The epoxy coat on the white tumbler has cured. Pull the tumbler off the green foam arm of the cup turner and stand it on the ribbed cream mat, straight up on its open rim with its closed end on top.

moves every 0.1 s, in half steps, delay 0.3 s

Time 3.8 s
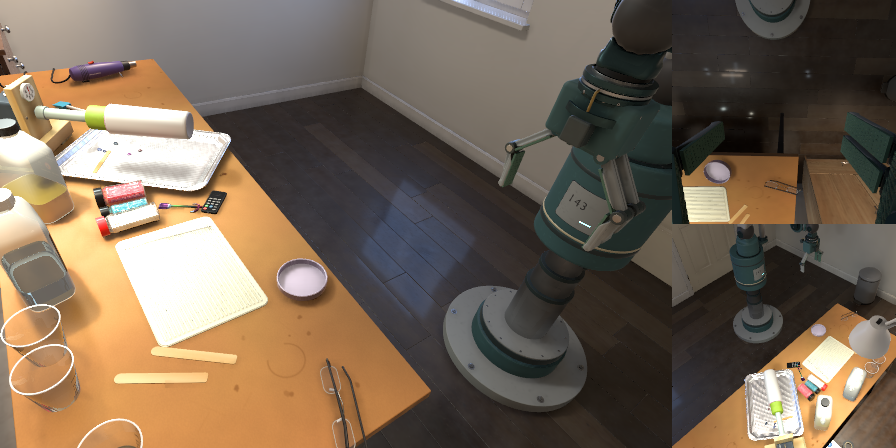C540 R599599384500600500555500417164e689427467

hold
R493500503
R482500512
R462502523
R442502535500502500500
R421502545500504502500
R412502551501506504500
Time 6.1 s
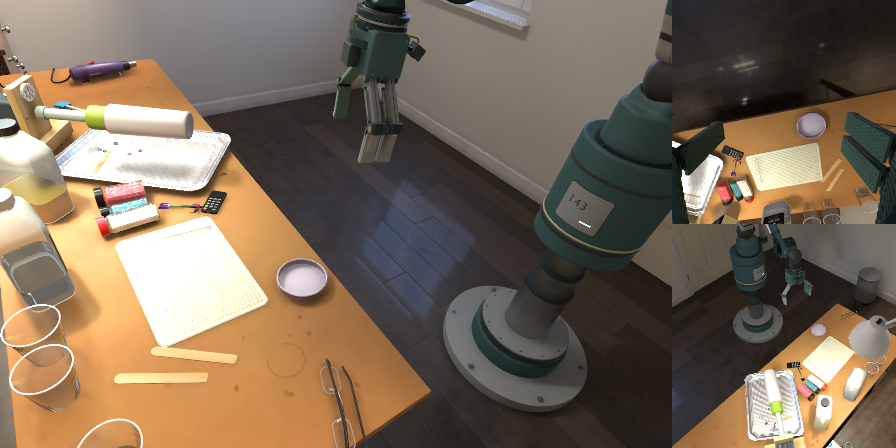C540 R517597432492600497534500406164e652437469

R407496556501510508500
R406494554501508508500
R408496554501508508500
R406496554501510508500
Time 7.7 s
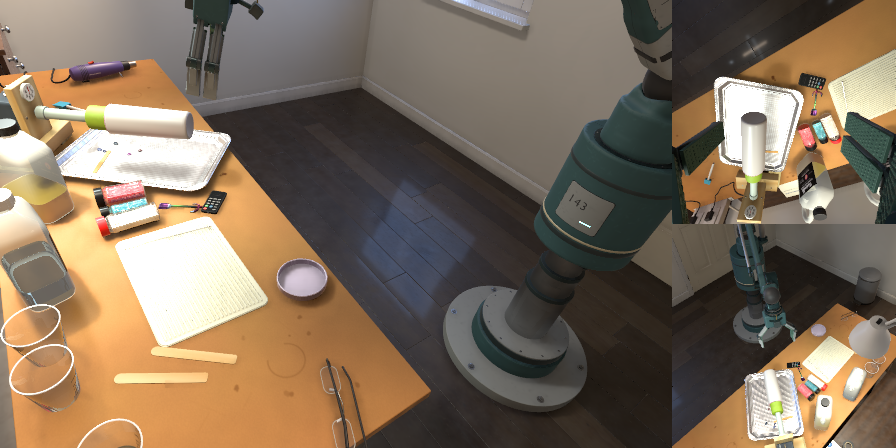C540 R434595480481598499508500400164e603469483

R417538544500506508500
R429548534500504508500
R449546522
R471536509
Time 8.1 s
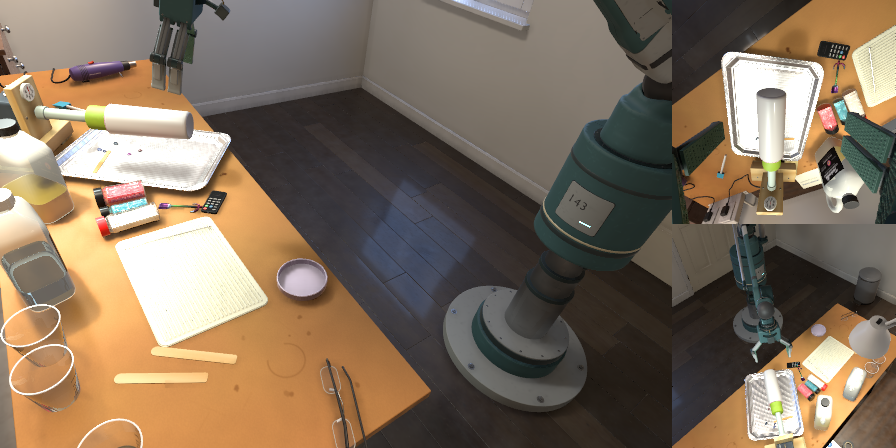C540 R414600492479598500501500400164e588486488

R488522500
R496510499
hold
hold
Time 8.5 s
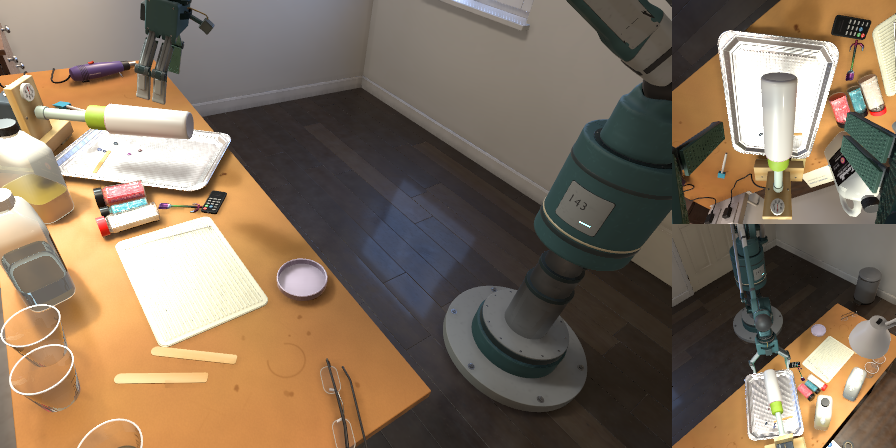C540 R405609496477597499500499400164e580500490

hold
hold
R498510500500500500460
R494522503500500500460
R489542504500500500460
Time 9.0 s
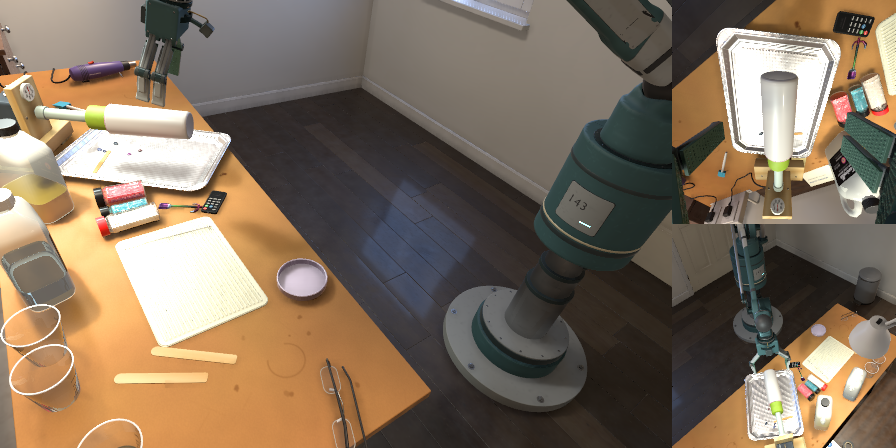C540 R404609495475597500500500400164e580500490

R485556507
R483568509502500500460
R483568509502500498475
R485560505
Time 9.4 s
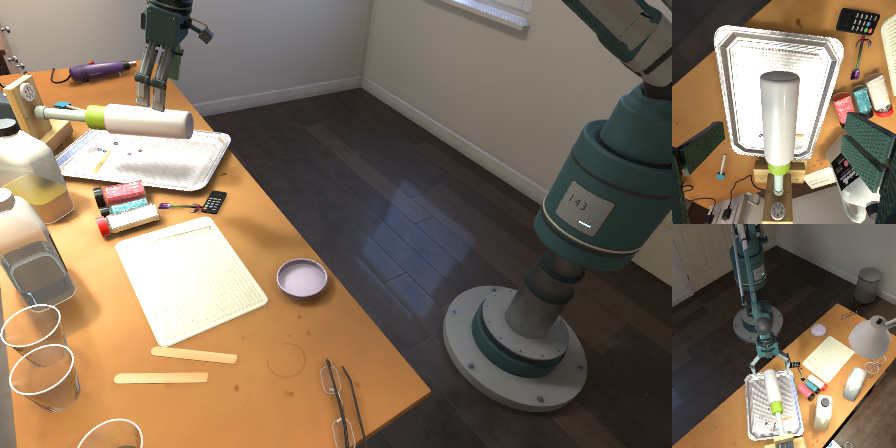C540 R403614496475597500500500400159e578503490

R487550505500500500474
R490538502
R492534501
R494526501
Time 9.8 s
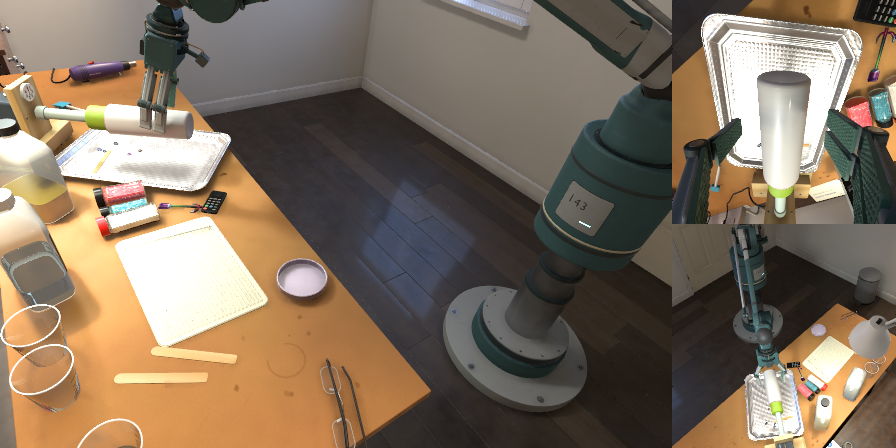C540 R399629498476597500500500400124e573514491

R496518501
R498510498
R500502498
R500500500500500500462
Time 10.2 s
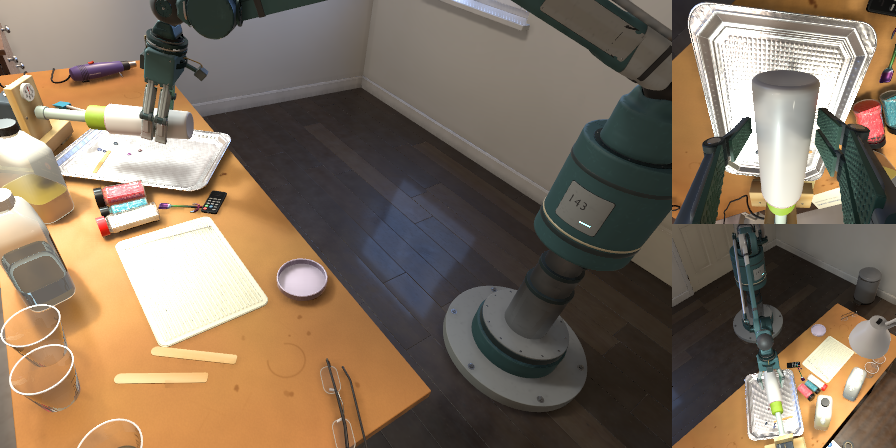C540 R398636498476597500500500400098e570520491

hold
hold
hold
hold
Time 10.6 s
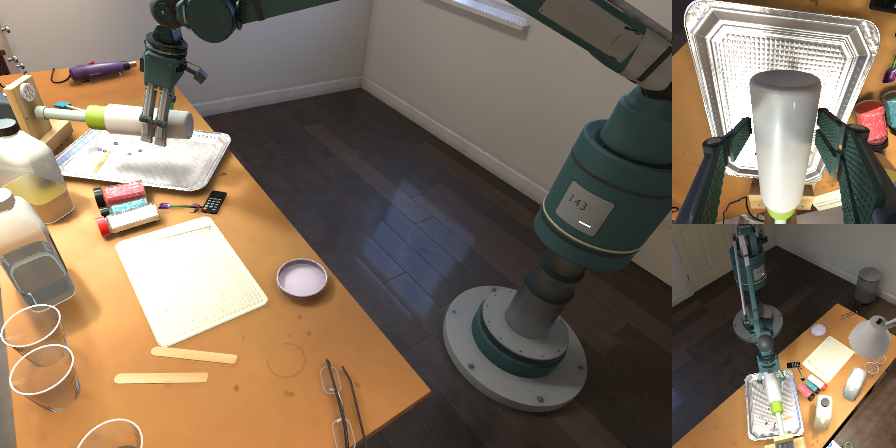C540 R397638498476597501500501400098e570521491

hold
hold
hold
R504500499
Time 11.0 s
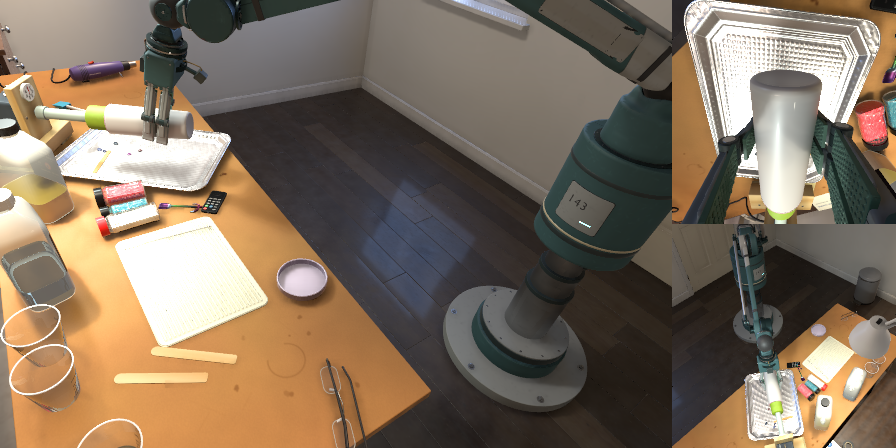C540 R397638498476597500500500400072e570521491

R510500500
R518500499
R528500499
R531500500
R536500499
R543500500
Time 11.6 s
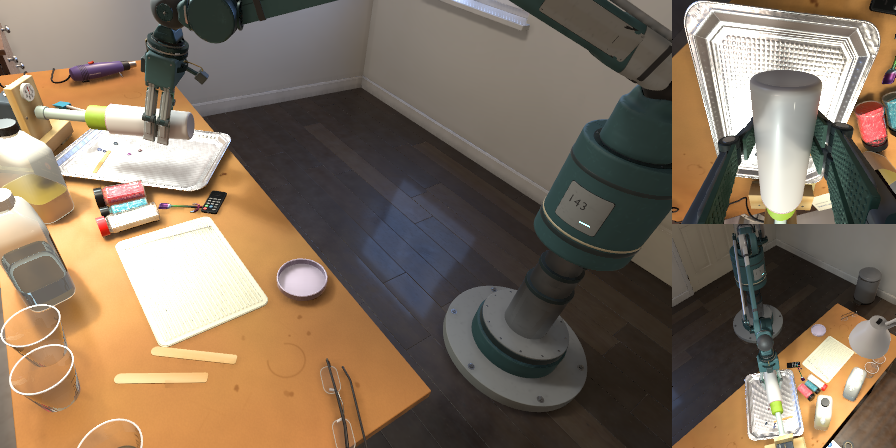C540 R398638498476597501500501400072e571519491

R549498499
R557498500
R565498500
R575498498
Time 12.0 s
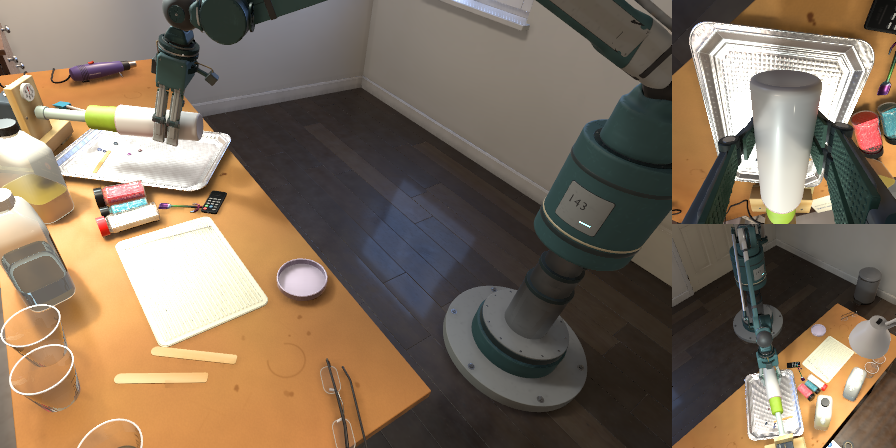C540 R405638498475597500500500400072e574511491

R583496499
R587496498
R583496499
R577498498
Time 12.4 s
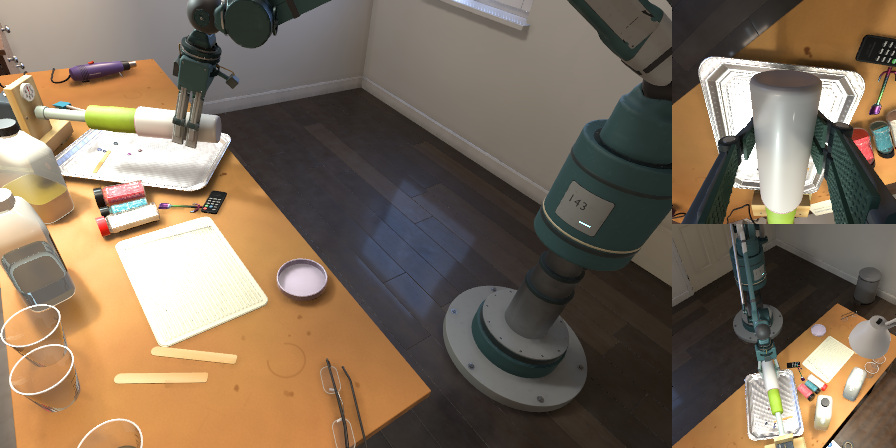C540 R418638498474597500500500400072e581497491

R567498500
R549498499
R528498499
R512498500
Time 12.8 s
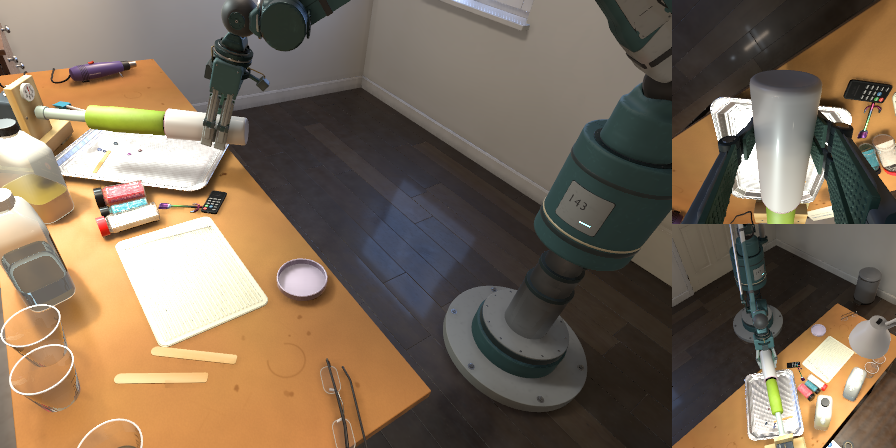C540 R436638498474597501500501400072e591483491

hold
hold
hold
hold
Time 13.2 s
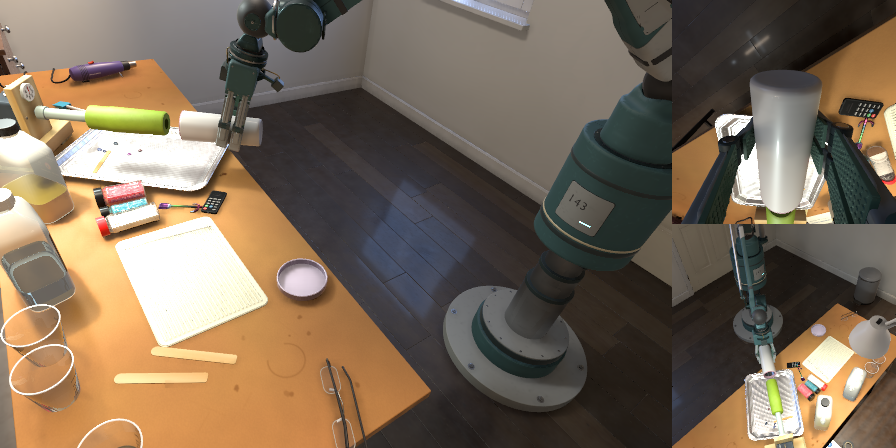C540 R444638498476597501500500400072e594479491

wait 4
R500490488
R499480474498500498500
R498468456495506493500
R497460442490510488500
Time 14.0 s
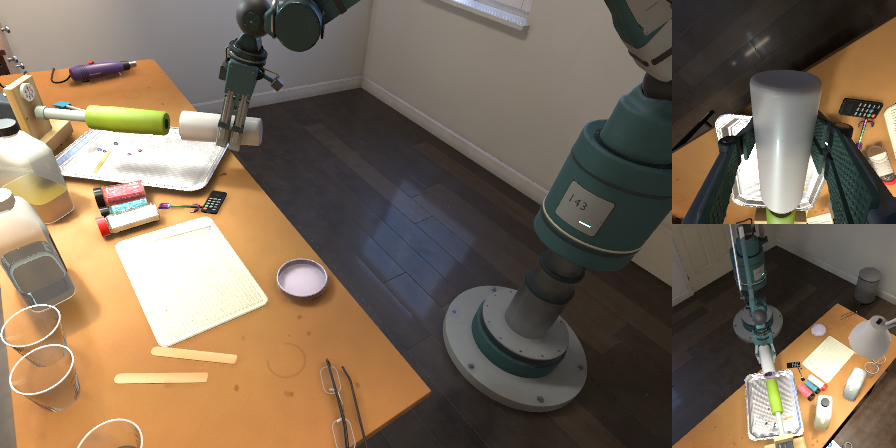C540 R444638498476597500500500400072e594479491

R499458439484514481500
R498464443479518477500
R496468444477520476500
R498468443479520475500
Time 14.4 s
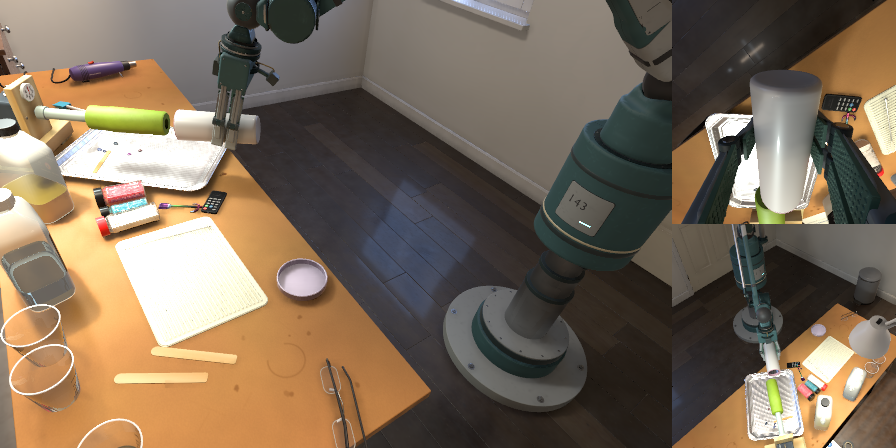C540 R443632488482598498496497400072e594479488

R498470443479520475500
R497472442477518476500
R498472443477518476500
R497474442477520476500
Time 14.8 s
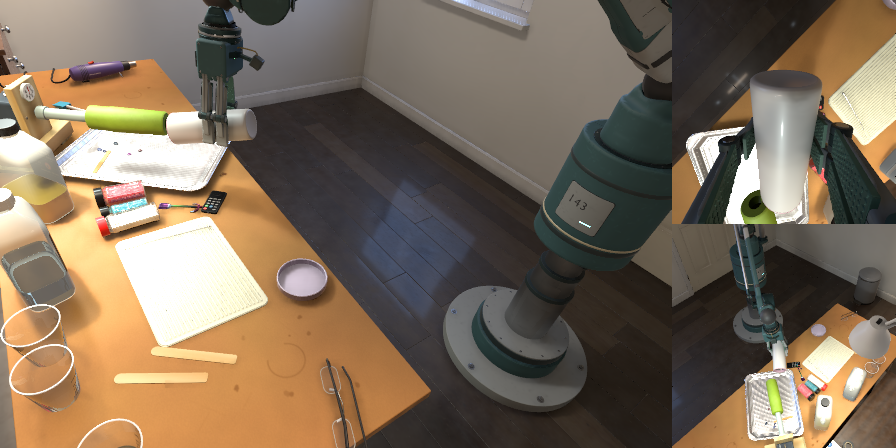C540 R443624476499599485479485403072e589485486

R495476442477520476500
R495476442477520476500
R497476442477520476500
R497478442477522476500
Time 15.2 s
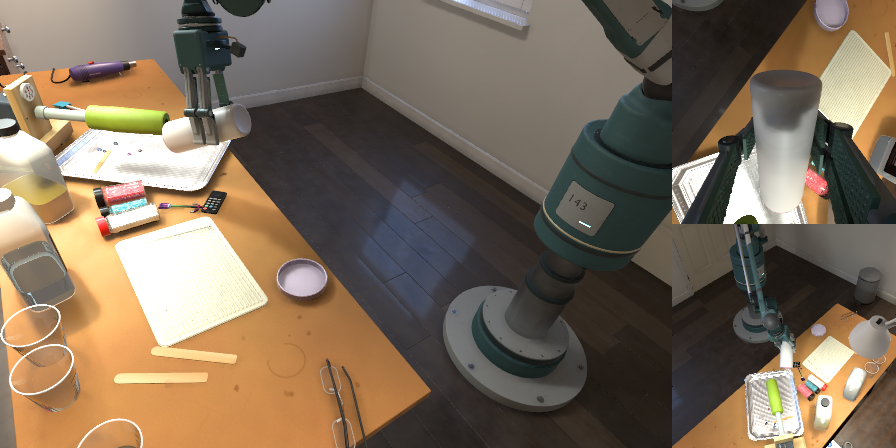C540 R443618462514594470462477411072e583494486

R495480440477522474500
R495482440475520474500
R496486438475520476500
R496486438477520476500
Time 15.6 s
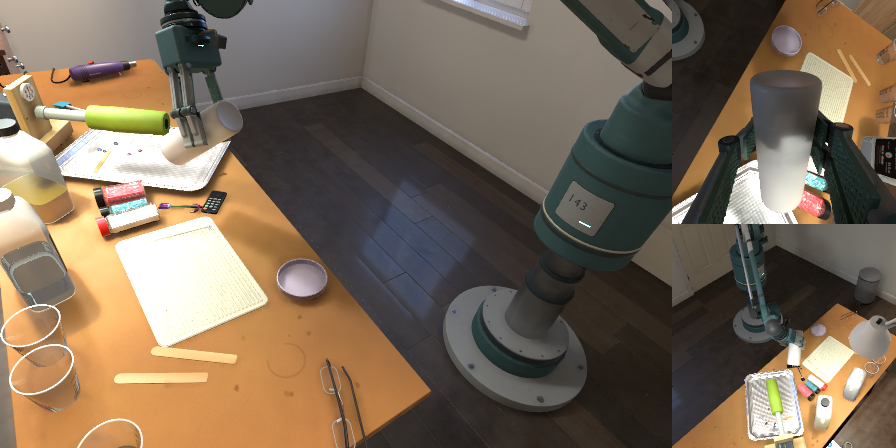C540 R442613449525585453444474422072e577504485

R494488438477520474500
R494492438477520474500
R494496438477522476500
R496500436477522476500
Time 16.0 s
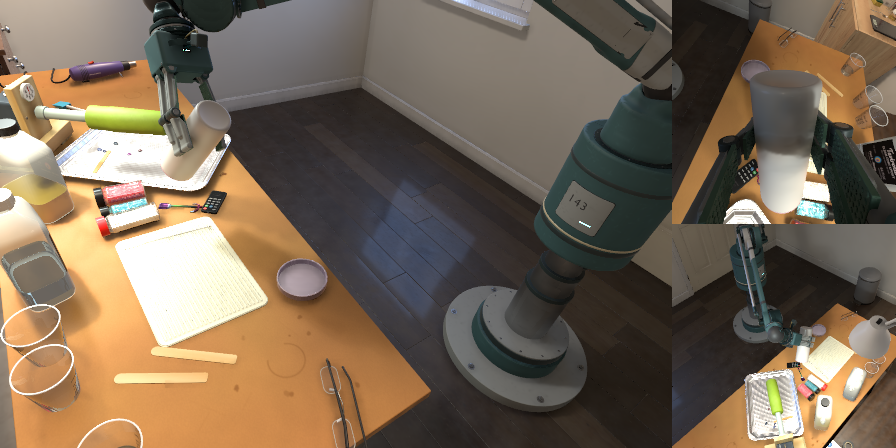C540 R441609435532571437428475436072e573514484

R494504436477520476500
R494510436477520474500
R495516440479520473500
R495524442479520475500
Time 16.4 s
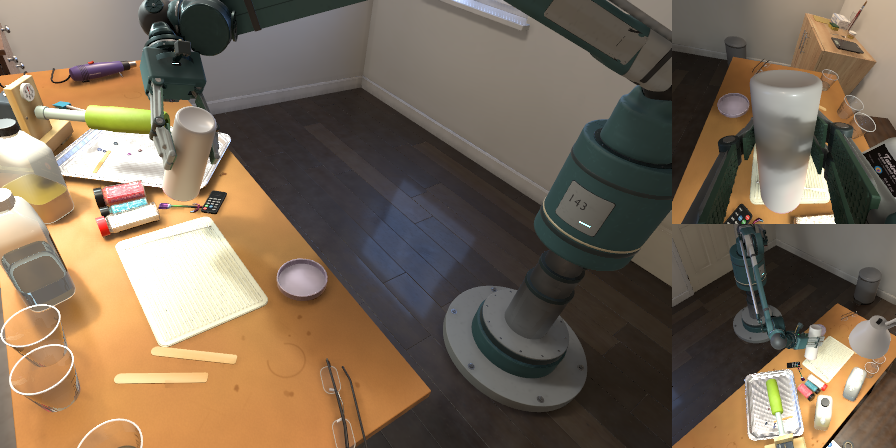C540 R440608421533553422415482451072e570522483

R495540440480520479500
R494556438482518481500
R496568448
R497572464497502496500
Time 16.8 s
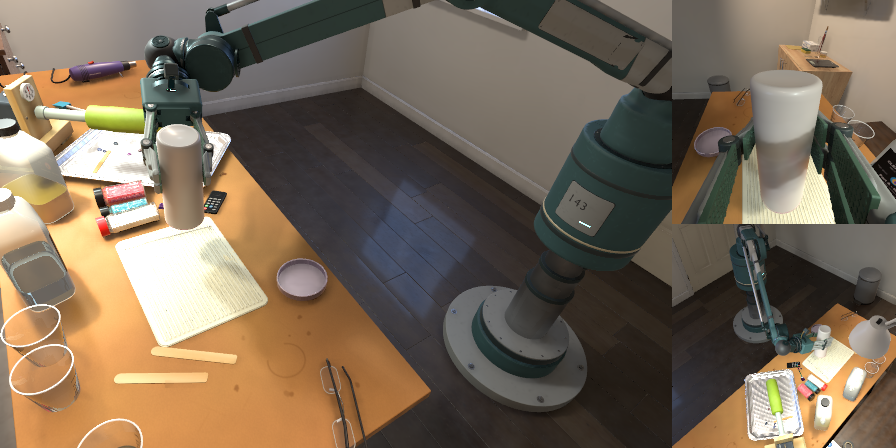C540 R440612407529534411406493466072e567530480

R499556482
R499536492
R500516498502502502500
hold
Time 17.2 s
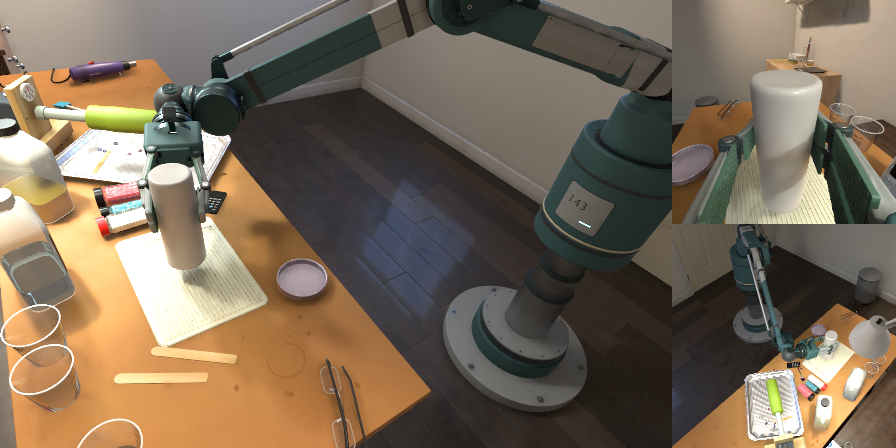C540 R439626395525524406403500474072e564542476

hold
hold
hold
R500500500
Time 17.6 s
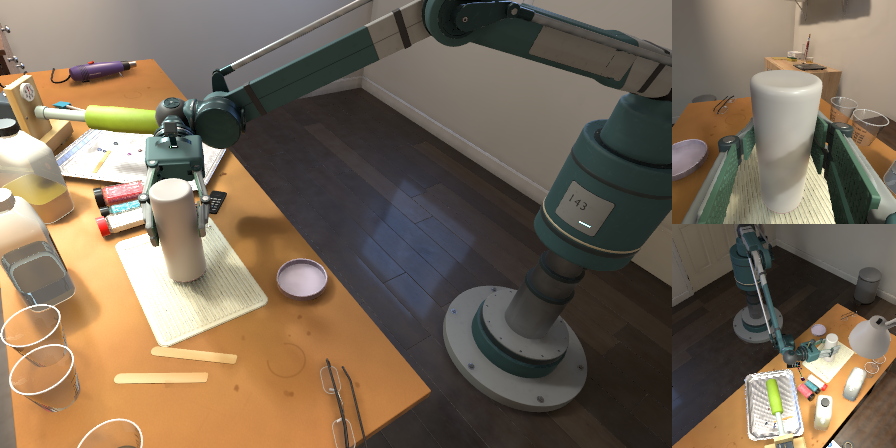C540 R439631394524524406403499475072e564545476

R500504500
R500508500
R500510500
R500510502
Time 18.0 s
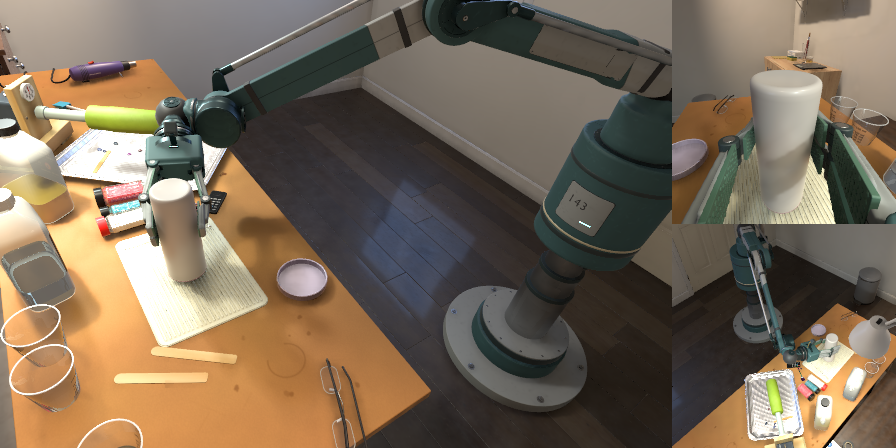C540 R439631394524524406403499475072e564545476

R500510502
R500510500
R500498500
hold
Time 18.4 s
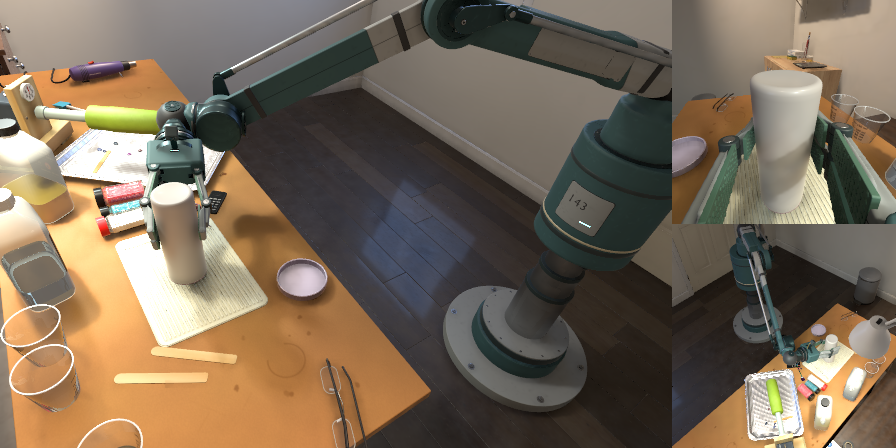C540 R439633394524524406403499475072e563547476

hold
hold
hold
R500500500
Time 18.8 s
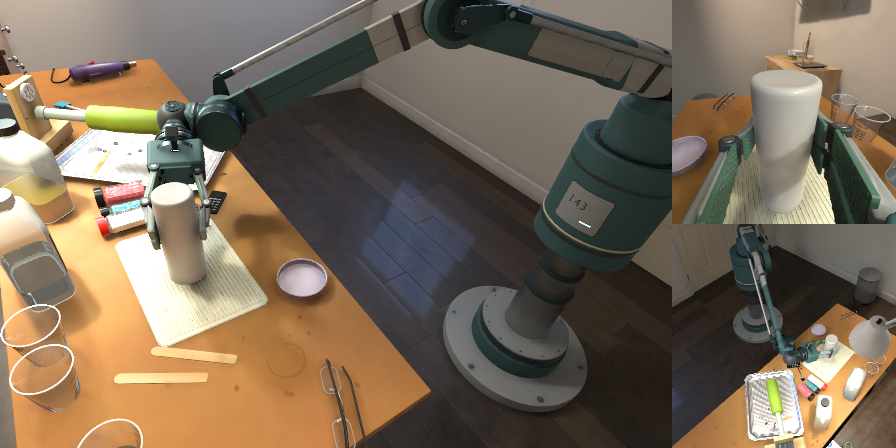C540 R439633395524524406403499475072e563547476

R500500500500500500522
hold
hold
hold
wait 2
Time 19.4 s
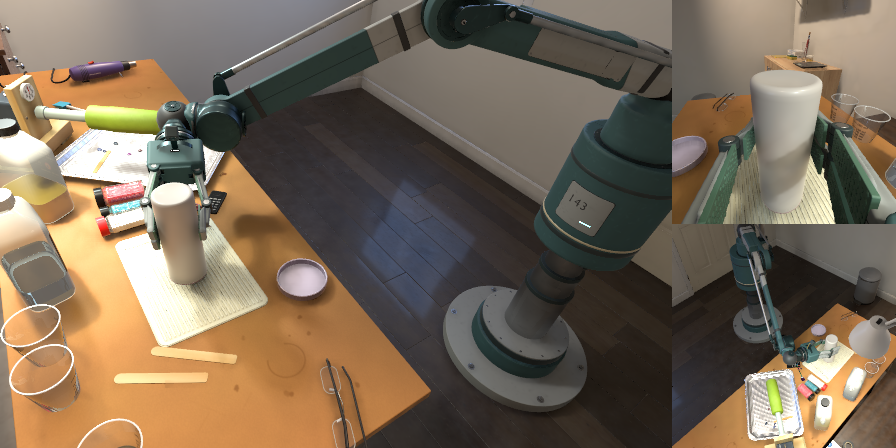C540 R439633394524524406403499475076e563547476

R500500502500500500520
R498496509
R494488521
R490478543
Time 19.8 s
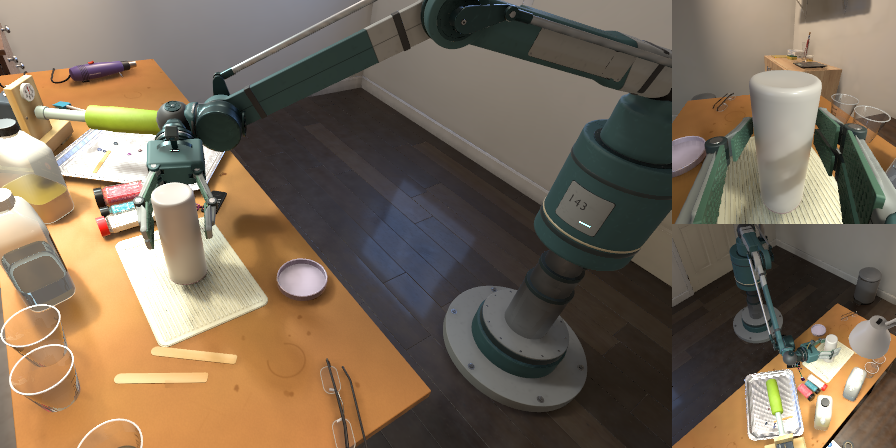C540 R439633395524524406403499475098e563547476

R485468560
R481460573
R480456579
R479456585
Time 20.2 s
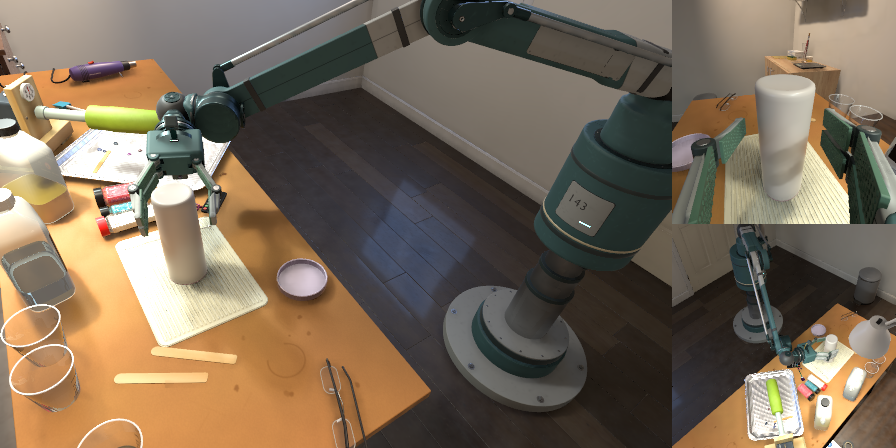C540 R437629402524524406403499475114e563546478

R479458581
R481462575
R485468562
R490478543
